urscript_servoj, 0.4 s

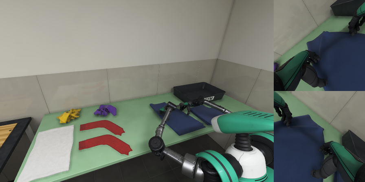R joints 106 36 -66 91 60 -78 46, 692 -96 40, 2 9 -100, 99 11 3, 69, tips 15 5 124, 21 89 125, 4 89 125, -13 90 121, -28 91 109. L joints 103 35 -62 91 56 -81 45, 694 106 41, 3 -9 -100, -100 9 -3, 69, tips 15 -5 125, 21 -88 126, 4 -89 125, -12 -89 122, -27 -89 109. Torso joints 62. Base. Camera -105 680 774, 84 -30 -45, -34 -94 1
servoj([1.8520, 0.6278, -1.1565, 1.5906, 1.0405, -1.3686, 0.8063]) # right
rq_move(73) # right
set_thumb([0.015, 0.005, 0.124]) # right
set_index([0.021, 0.089, 0.125]) # right
set_middle([0.004, 0.089, 0.125]) # right
set_ring([-0.013, 0.090, 0.121]) # right
set_little([-0.028, 0.091, 0.109]) # right
servoj([1.7975, 0.6189, -1.0790, 1.5922, 0.9851, -1.4146, 0.7929]) # left
rq_move(72) # left
set_thumb([0.015, -0.005, 0.125]) # left
set_index([0.021, -0.088, 0.126]) # left
set_middle([0.004, -0.089, 0.125]) # left
set_ring([-0.012, -0.089, 0.122]) # left
set_little([-0.027, -0.089, 0.109]) # left
set_torso([0.062])
set_base([0.000, 0.000, 0.0000])

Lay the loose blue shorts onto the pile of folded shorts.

servoj([1.8410, 0.6284, -1.1596, 1.5898, 1.0330, -1.3589, 0.8073]) # right
set_thumb([0.015, 0.006, 0.124]) # right
servoj([1.7860, 0.6213, -1.0821, 1.5994, 0.9771, -1.4067, 0.7988]) # left
rq_move(71) # left
set_thumb([0.015, -0.004, 0.125]) # left
set_little([-0.027, -0.090, 0.109]) # left
